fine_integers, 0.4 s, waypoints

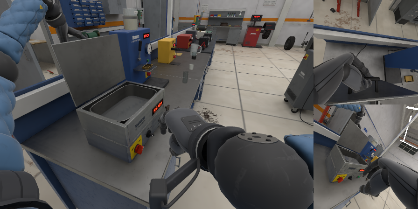R 333 172 309, 27 32 -91, 59 69 42, 31, tips 15 27 125, 26 74 125, 6 75 125, -15 75 121. L 501 729 437, 80 -26 -54, 27 -65 71, 6, tips 17 -30 123, 24 -52 124, 6 -54 124, -13 -51 121. Head 36 32. Camera 114 55 565, 69 49 -53, 58 -81 0
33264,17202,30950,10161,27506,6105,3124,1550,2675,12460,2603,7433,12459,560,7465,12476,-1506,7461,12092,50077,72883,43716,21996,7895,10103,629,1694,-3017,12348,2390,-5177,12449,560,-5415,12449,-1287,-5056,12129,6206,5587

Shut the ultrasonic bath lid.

33285,17157,30981,10161,27526,6066,3088,1526,2586,12465,2614,7445,12451,560,7472,12472,-1499,7463,12095,50043,72906,43718,21997,7902,10099,0,2064,-6234,11092,2188,-3252,11539,560,-4407,11925,-1275,-4712,12108,6216,5601
